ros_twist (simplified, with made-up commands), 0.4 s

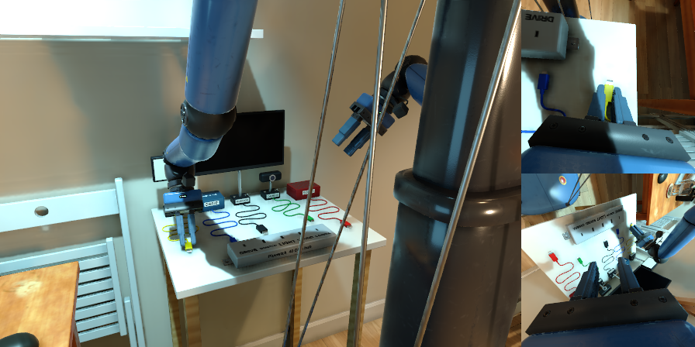R 304 -119 1011, 20 61 -76, 0 78 63, 36. L 399 260 781, -57 5 -82, 11 99 -1, 16. Base. Camera -389 386 1225, 87 -36 -33, -38 -93 0

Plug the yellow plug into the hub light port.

right_twist: {linear: {x: 0.000, y: 0.000, z: 0.000}, angular: {x: 0.00, y: 0.00, z: 0.00}}
right_gripper: {position: 0.036}
left_twist: {linear: {x: -0.021, y: -0.072, z: 0.052}, angular: {x: -0.56, y: -0.30, z: -0.42}}
left_gripper: {position: 0.000}
cmd_vel: {linear: {x: 0.000, y: 0.000}, angular: {z: 0.000}}
